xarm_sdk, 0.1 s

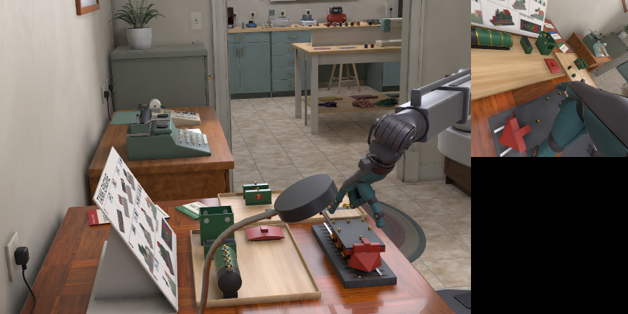R 639 434 128, -6 15 -99, 39 -91 -16, 75, tips 15 -10 122, 24 128 105, 7 32 70, -8 28 65, -17 31 57. Base. Camera 1209 1696 659, -21 -94 -26, -97 23 -3
arm.set_servo_cartesian([638.7, 434.2, 128.5, -171.0, -0.4, 23.5])
arm.set_gripper_position(689)
arm.move_thumb(14.9, -10.2, 121.8)
arm.move_index(24.4, 128.5, 104.7)
arm.move_middle(6.9, 32.2, 69.7)
arm.move_ring(-7.5, 28.5, 65.0)
arm.move_little(-17.0, 31.0, 57.1)
base.move(0.0, 0.0, 0.0)

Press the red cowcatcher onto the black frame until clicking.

arm.set_servo_cartesian([637.2, 426.4, 128.5, -170.1, 0.0, 14.5])
arm.set_gripper_position(690)
arm.move_thumb(14.8, -10.8, 122.2)
arm.move_index(24.8, 128.2, 104.8)
arm.move_middle(6.9, 32.3, 69.7)
arm.move_ring(-7.6, 28.5, 64.6)
arm.move_little(-16.6, 31.1, 57.5)
base.move(0.1, 0.0, 0.0)
